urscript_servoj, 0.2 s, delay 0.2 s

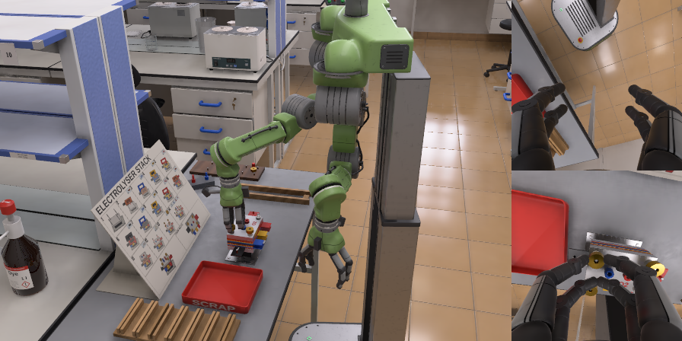R joints -45 -11 95 6 39 -112 172, 380 117 123, -7 0 -100, -1 -100 0, 18, tips 19 -17 147, 18 17 146, -18 6 143, -18 -6 143. L joints 78 -64 53 120 55 -141 -57, 114 348 130, 0 0 -100, -83 56 0, 93, tips 18 54 147, 18 -54 147, -18 -55 146, -18 55 147. Torso joints 825. Base. Camera 179 1517 1076, 8 -88 -48, -100 -8 -4
servoj([-0.7832, -0.1935, 1.6562, 0.0978, 0.6864, -1.9575, 3.0019]) # right
rq_move(218) # right
set_thumb([0.019, -0.017, 0.147]) # right
set_index([0.018, 0.017, 0.146]) # right
set_middle([-0.018, 0.006, 0.143]) # right
set_ring([-0.018, -0.006, 0.143]) # right
servoj([1.3593, -1.1151, 0.9283, 2.0962, 0.9554, -2.4614, -0.9955]) # left
rq_move(68) # left
set_thumb([0.018, 0.054, 0.147]) # left
set_index([0.018, -0.054, 0.147]) # left
set_middle([-0.018, -0.055, 0.146]) # left
set_ring([-0.018, 0.055, 0.147]) # left
set_torso([0.825])
set_base([0.000, 0.000, 0.0000])

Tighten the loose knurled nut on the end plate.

servoj([-0.7755, -0.1722, 1.6212, 0.1201, 0.6921, -1.9863, 2.7983]) # right
rq_move(209) # right
set_thumb([0.019, -0.020, 0.147]) # right
set_index([0.018, 0.020, 0.146]) # right
set_middle([-0.018, 0.009, 0.143]) # right
set_ring([-0.018, -0.008, 0.143]) # right
servoj([1.3546, -1.1150, 0.9290, 2.0951, 0.9542, -2.4609, -0.9916]) # left
rq_move(67) # left
set_index([0.018, -0.055, 0.147]) # left
set_ring([-0.018, 0.055, 0.146]) # left
set_base([0.000, 0.000, 0.0002])
